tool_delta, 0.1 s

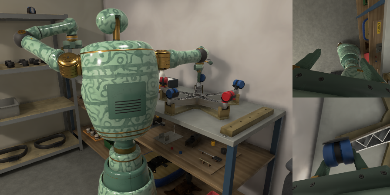R 409 370 1682, 1 100 -1, -34 0 -94, 53. L -459 173 1404, 0 100 0, 97 0 25, 110. Base. Camera 495, 0 29 96, 100 2 0

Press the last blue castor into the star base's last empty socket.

R500497514500500500490 L503504500500500500500 B500500500
